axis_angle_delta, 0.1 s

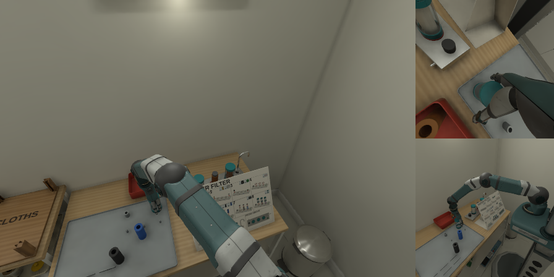R 670 240 96, 57 10 -81, -80 -15 -58, 96, tips 12 22 128, 26 136 105, 4 145 110. Base. Camera 22 146 940, 74 -25 -62, -32 -95 0

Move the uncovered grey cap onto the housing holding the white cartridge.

position: 0.0 0.0 1.1; thumb: 0.2 0.8 -0.1; index: 0.0 0.6 -0.6; middle: 0.0 0.0 0.0
base: 0.0 0.0 0.0
